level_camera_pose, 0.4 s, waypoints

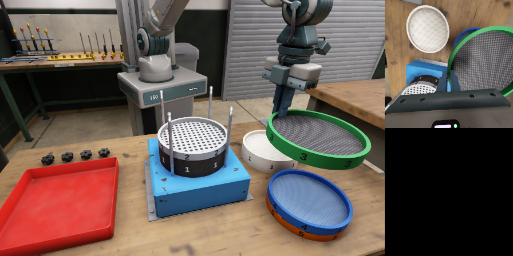R 216 216 461, -2 100 1, 52 1 -86, 7. Base. Camera 461, 0 50 87, 100 -1 0
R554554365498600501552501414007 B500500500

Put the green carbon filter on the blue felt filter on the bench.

R560579362500600500560500420000
